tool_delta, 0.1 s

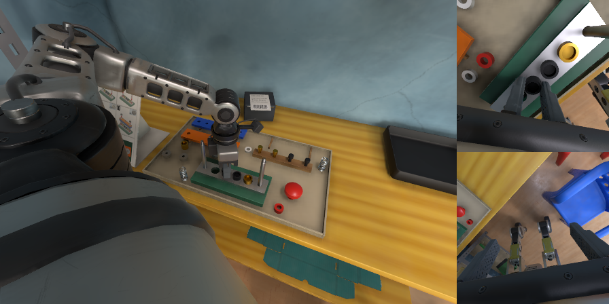R 337 181 58, 0 100 0, 60 0 -80, 110. L -7 457 391, 0 100 0, 13 0 -99, 24. Base. Head 53 45. Camera 513, 0 70 71, 100 0 0

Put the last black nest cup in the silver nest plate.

L500500504500500500510 B500500500
